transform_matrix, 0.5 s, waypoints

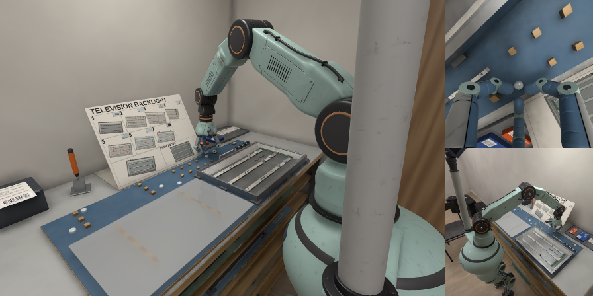R 566 -208 30, 0 0 -100, 91 42 0, 21, tips 0 -19 132, 16 9 132, -16 9 132. Base. Camera -83 498 440, 58 -73 -37, -78 -62 1
matrix: -0.416 0.910 0.001 0.566 0.910 0.416 0.001 -0.208 0.000 0.001 -1.000 0.030; gripper: 0.021; thumb: 0.000 -0.019 0.132; index: 0.016 0.009 0.132; middle: -0.016 0.009 0.132
base: 0.000 0.000 0.000

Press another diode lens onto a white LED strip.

matrix: -0.416 0.909 0.002 0.566 0.909 0.416 0.001 -0.209 0.000 0.002 -1.000 0.012
